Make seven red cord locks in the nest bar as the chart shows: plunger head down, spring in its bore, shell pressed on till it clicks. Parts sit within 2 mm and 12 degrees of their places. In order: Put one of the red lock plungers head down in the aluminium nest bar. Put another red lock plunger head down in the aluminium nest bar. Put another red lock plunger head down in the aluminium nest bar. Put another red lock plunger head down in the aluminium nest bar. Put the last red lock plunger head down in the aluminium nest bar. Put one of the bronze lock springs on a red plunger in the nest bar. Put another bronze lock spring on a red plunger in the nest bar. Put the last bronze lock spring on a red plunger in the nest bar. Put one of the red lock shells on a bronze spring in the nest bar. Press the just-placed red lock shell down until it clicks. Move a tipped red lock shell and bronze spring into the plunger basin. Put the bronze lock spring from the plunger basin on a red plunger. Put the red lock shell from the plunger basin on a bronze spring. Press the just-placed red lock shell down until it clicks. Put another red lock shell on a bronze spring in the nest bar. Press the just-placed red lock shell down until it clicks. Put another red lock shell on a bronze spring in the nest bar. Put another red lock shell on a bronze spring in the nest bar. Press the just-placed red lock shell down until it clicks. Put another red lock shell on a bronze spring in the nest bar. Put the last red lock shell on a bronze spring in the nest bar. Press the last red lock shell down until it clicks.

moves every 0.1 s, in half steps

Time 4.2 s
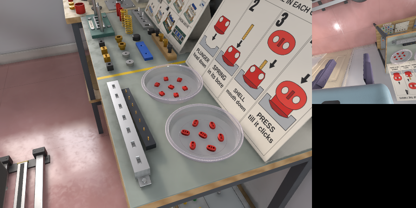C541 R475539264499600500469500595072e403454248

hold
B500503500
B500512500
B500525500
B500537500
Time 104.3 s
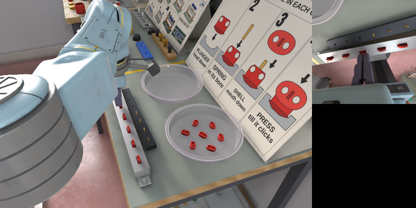C541 R476599372499600500532500405001e469539292

R500502500501500499503e501512499
hold
hold
R501500499
hold
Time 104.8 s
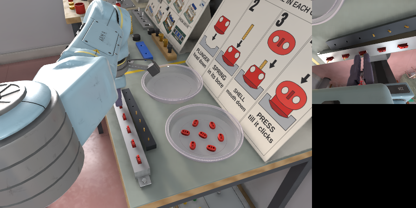C541 R476599372500600500532500405008e470540292

hold
hold
R500492500
R503482497
R518478490
R534484482
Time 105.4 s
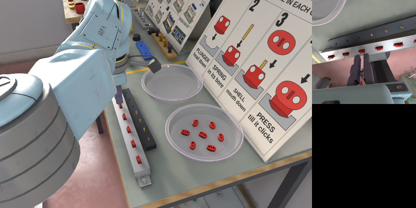C541 R478596371500600500532500405008e469537291

R541506481e500514486
R539526482e504536490
R525526488
R510514496
R500506500
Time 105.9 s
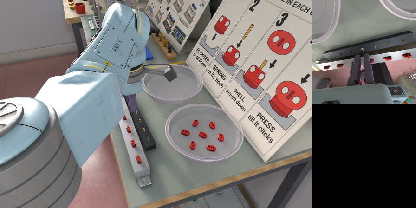C541 R485599367500600500532500405008e469542288

hold
hold
hold
hold
R503506500
R506512500
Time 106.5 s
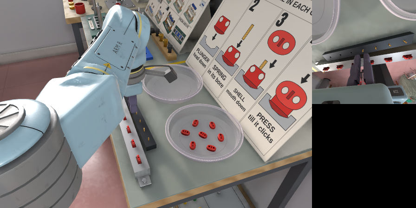C541 R486601367500600500532500405008e469543288

R504514499
R501512499
R500510500
R500506500
R500502500
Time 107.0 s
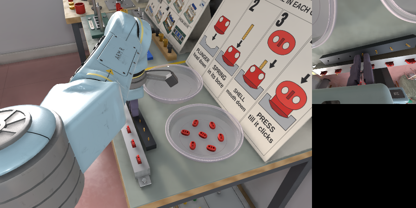C541 R486603367500600500532500405008e470545288

R500502500500500500492
hold
hold
hold
hold
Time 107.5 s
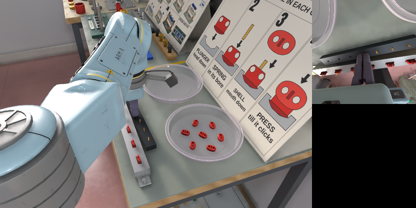C541 R486603367500600500532500405001e470545288

hold
hold
hold
R500490500
R497480497499500501500e499486501
R487466490490500504500e496464504
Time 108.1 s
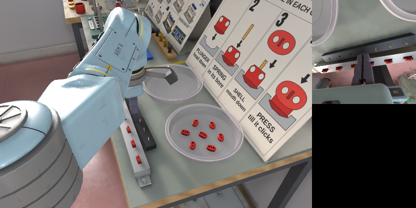C541 R486600367499600499532499405001e469543288

R476458482483500509500e493442513
R469466481480500509500e493444519
R471484481480500509500
R483500489487500507500
R493504496
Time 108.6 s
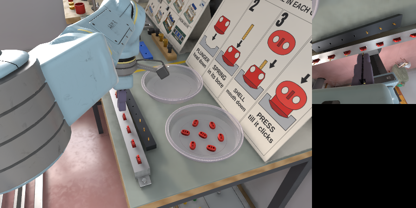C541 R479595363492599485532488406001e468532292

R499506499
hold
hold
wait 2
R500504497
R500508494
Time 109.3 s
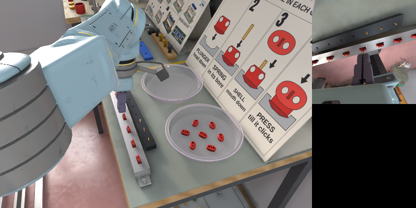C541 R479596362492598485532488406001e468533292

R501510496
R501508499
R500506500
hold
hold
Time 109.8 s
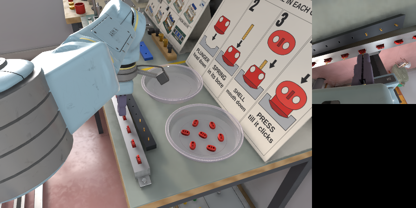C541 R479598362492599485532488406001e468534291

R501500501
hold
R500502503501500499500
R500502500510500496500
R499502499515500493500e499528463
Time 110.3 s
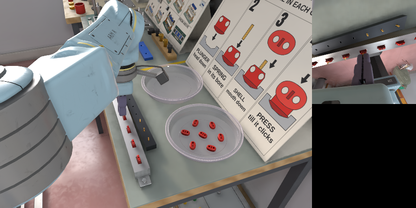C541 R480598362494599489532492406001e468535290

R500504497520500491500
R501506499520500491500
R500504497513500493500
R499504499503500497510
R499502501500500500503
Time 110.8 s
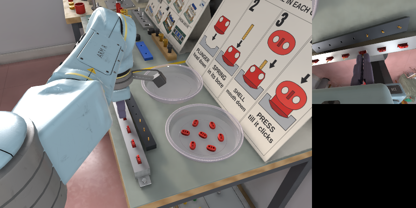C541 R479599362500600500532500405008e468541282

hold
R501500499
R503500497
R500500497
hold
